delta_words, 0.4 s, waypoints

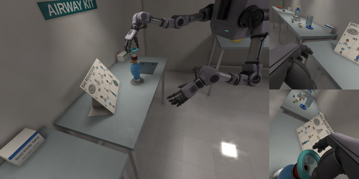R -53 337 990, 0 100 0, -72 0 -69, 95, tips 15 -8 124, 26 102 126, 5 101 125, -11 40 66, -27 37 60. L 190 520 615, -59 64 49, 63 -1 78, 96, tips 15 26 117, 27 -119 116, 5 -119 117, -17 -119 114, -42 -113 95. Base. Camera 654, -7 60 80, 99 12 0

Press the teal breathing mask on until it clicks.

R down 1 close 9t500506500i500496500m500495500r500501500l500500500 L right 0t500500500i500500500r500500500l500499500 B500500500
